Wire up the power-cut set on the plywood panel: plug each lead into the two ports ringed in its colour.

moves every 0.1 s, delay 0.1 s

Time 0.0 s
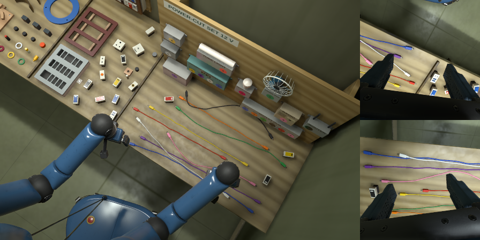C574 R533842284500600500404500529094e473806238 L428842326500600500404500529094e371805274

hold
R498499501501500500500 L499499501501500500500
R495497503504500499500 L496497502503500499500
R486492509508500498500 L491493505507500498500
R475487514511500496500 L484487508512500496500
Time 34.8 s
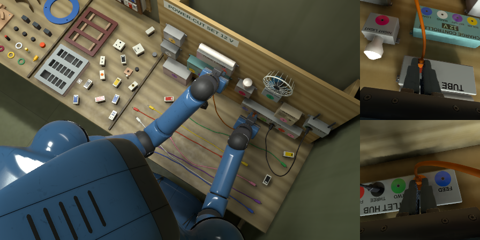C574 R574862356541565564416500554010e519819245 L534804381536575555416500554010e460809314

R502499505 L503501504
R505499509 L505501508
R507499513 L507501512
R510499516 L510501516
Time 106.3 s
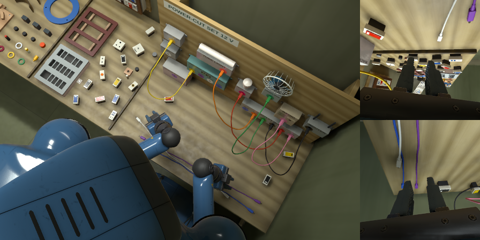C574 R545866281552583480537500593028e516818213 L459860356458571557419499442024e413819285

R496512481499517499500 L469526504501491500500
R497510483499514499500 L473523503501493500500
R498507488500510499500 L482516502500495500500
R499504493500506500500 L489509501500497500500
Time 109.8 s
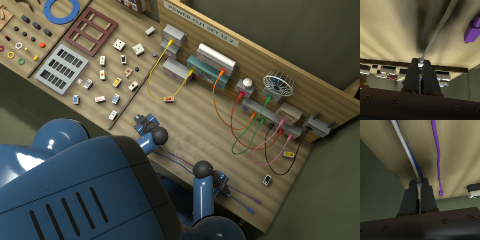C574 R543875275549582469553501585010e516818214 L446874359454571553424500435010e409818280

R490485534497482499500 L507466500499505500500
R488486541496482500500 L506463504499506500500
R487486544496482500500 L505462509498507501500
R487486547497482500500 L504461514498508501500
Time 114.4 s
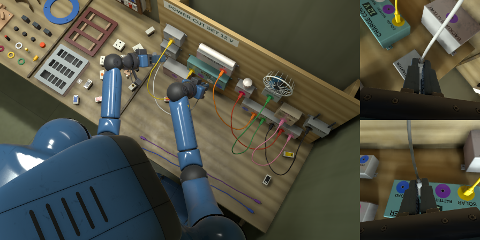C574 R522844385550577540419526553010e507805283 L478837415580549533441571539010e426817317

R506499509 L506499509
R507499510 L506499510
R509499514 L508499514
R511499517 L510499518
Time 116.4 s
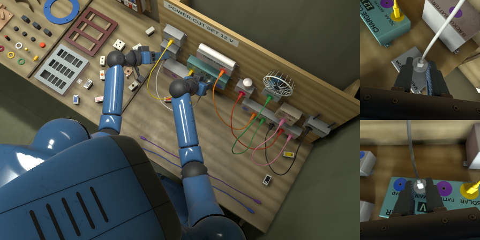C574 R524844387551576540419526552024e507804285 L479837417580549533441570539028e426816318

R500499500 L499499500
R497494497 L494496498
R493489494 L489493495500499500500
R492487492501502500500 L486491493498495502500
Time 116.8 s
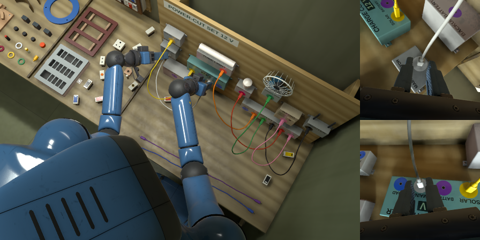C574 R523842386551577540419526552024e506805284 L478836417580550533440570538028e425816317

R493488491501505500500 L484491493497491505500
R495491490501507499500 L484491493496487507500
R497495488502508499500 L485493493496485508500
R500498484502509499500 L485494493496484509500
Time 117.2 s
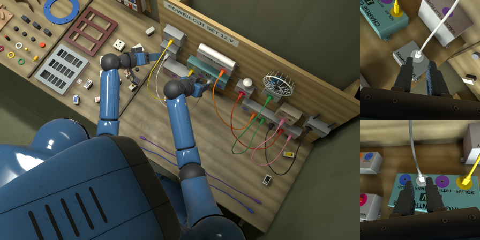C574 R520838382554575537424526559024e505805283 L470832414570557543430567525028e425818310

R501500481501509499500 L484494492495484509500
R502502477501510499500 L483495491495485509500
R503503474502510499500 L482496490495485510500
R505505470502511499500 L482497487495485510500
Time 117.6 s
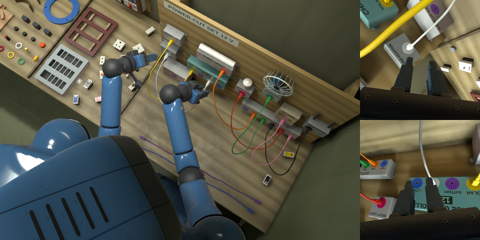C574 R520838373560574531433525570024e504808277 L463830410550569552418557503028e426819305

R507507467502511499500 L482497485496485510500
R509509465502512499500 L483499482496485511500
R511511462502513499500 L484501479495485511500
R513512458503514499500 L485503475495485511500
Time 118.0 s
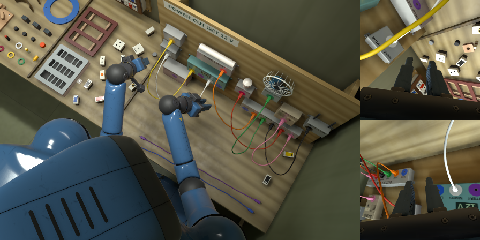C574 R523842358566572522447524581024e506813268 L455829403525579556412543479028e426820300

R514514455503515498500 L487506471496485511500
R516515453502516498500 L489508466496486510500
R518516451503516498500 L491511462496486510500
R520517450503517498500 L494513459497486510500
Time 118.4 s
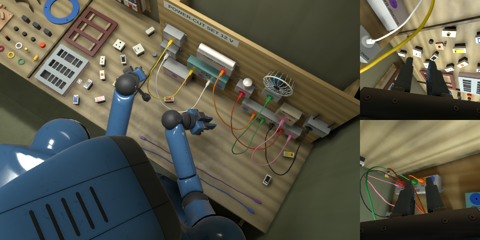C574 R530848338571570509467521592024e510818254 L450832390500584554414527457028e424820290

R521517450503518498500 L497515457497487509500
R522517451503518498500 L499519456497487507500
R522517451503518498500 L500521455498487506500
R523516452503518498500 L501523454498488505500
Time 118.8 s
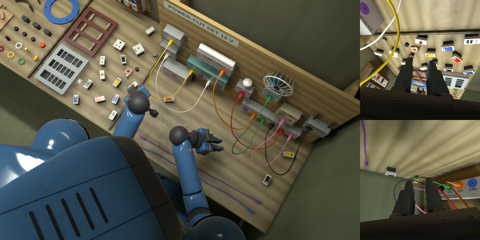C574 R539856316573568494494516598024e514820240 L448840370478585549422515440028e416819281

R524515452503518498500 L502525455498489504500
R525514452504518498500 L501526457498489503500
R525513452504518498500 L499527460498488502500
R525512453503518498500 L497528463498488502500
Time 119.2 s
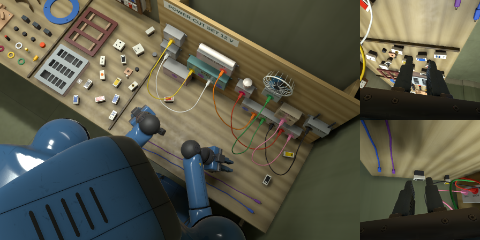C574 R548862297572566479518511598024e516820230 L448849353466584543431509428028e408818278

R525512453503518498500 L495528467498489502500
R525512452503517497500 L492527471498490502500
R525511452503516497500 L490526474497490502500
R523509455503515498500 L489525478497490502500
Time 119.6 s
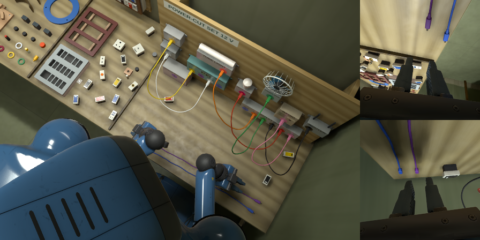C574 R560868273565566462547505588024e513818216 L445863337456583534445505416028e401816279

R521508459503514498500 L489522482498490503500
R516506470502510499500 L491516487498493503500
R510504482501505499500 L494510493498496502500
R505501493500502499500 L497504497
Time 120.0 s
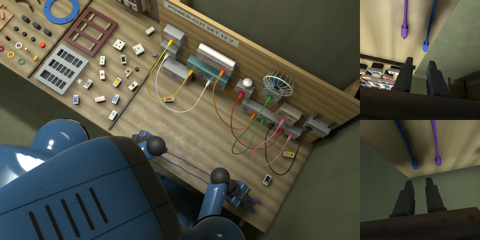C574 R568871257559566453562500578024e507817211 L441871330448582526456500410028e400816279

hold
R500500500500500500500
hold
R500501500 L500501500
R500504500 L500505500
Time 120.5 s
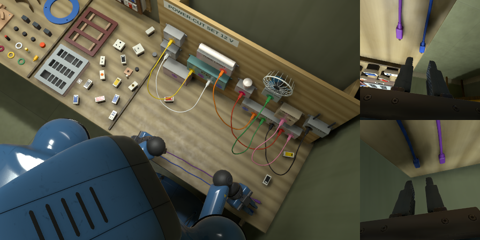C574 R569871256559566453563500578024e507817211 L440872330448582525457500410028e400816279

R500509500 L500510501500502500500
R501516500 L499516501500503500500
R501521500 L499520501500503500500
R500517500 L500517500
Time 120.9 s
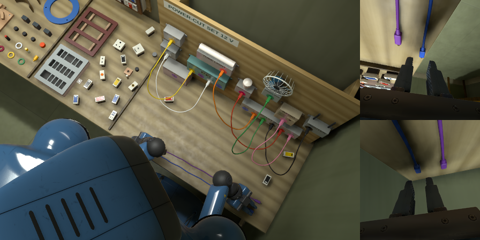C574 R569877256559566453563500578024e507817212 L440877330448582526454500411028e400816279

R500511500 L500511500
R500506500 L500506500
hold
hold
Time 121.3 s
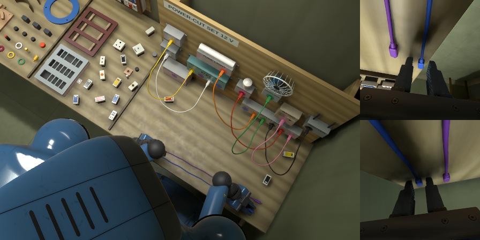C574 R569881256559566453563500578024e507817213 L440882330449582527453500412028e400816279

R500500500500500500476 L500499500500501500472
hold
hold
hold
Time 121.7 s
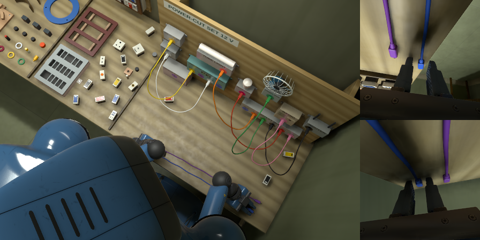C574 R569881256559566453563500578024e507818213 L440882330449582527452500412028e400816279

hold
hold
hold
hold
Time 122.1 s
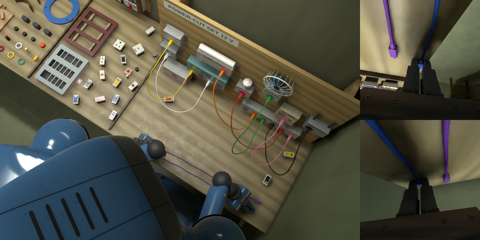C574 R569881256559566453563500578010e507818213 L440882330449582527452500412010e400816279

R499498499 L500499500
R500493499 L500493500
R500488500499499500500 L500487500500500499500
R500487502495496499500 L502485501500504498500
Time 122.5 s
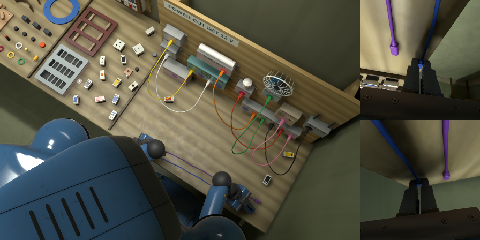C574 R569878256559566453562500578010e507817212 L440879330450582527452500412010e399816279

R500490504491492499500 L505486503501508497500
R501491508489489499500 L511485506501511496500
R500491511487487500500 L516484508500512496500
R499492515487487500500 L520483510500513496500
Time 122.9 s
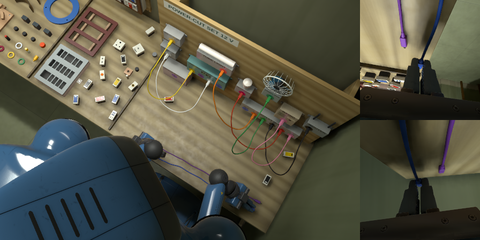C574 R569874259567557453549513586010e510818213 L445872332459584535440503420010e397815279

R497493518488487500500 L523483512500513495500
R495494521488487501500 L525483512500513494500
R494494523487487502500 L526482513499513494500
R493495526488487502500 L527482513499513495500
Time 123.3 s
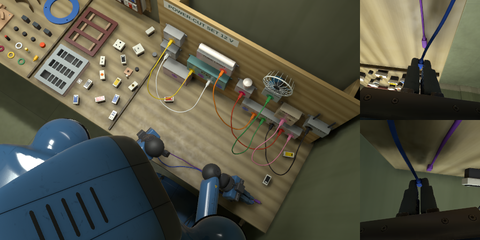C574 R567871268575549457531531590010e513819218 L455864337474587541425508434010e399816279

R490496528488487502500 L528483513500513494500
R488497530488487501500 L528483513500513494500
R487497531488487501500 L528483513500513494500
R485498533489486501500 L528483513500514493500
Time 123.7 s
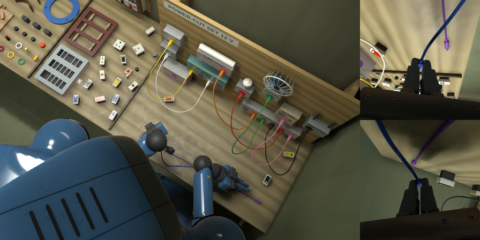C574 R563870281582544464513548587010e515820226 L468857343490589544415515450010e404817281

R484499535489486501500 L528484512500514493500
R483499536489486501500 L528485512501514494500
R483499537489486500500 L529485512501514494500
R483500538489485499500 L529486511501514493500
